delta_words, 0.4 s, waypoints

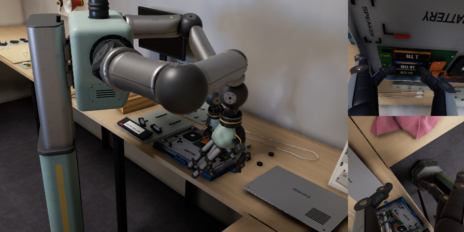R 163 573 875, 0 100 -1, -96 0 -27, 59, tips 0 -39 145, 23 102 129, 0 38 146, -23 103 129. L 198 704 1253, 17 97 18, -67 -2 75, 44, tips 0 32 145, 23 -90 139, 0 -30 146, -23 -87 140. Base. Camera 1532, 1 42 91, 100 -2 0

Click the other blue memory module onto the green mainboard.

R right 0 tipaway 0 open 1t500500500i500500500m500500500r500500500 L right 1 down 4 tipleft 1 close 15t500497500i500497497m500507499r500500500
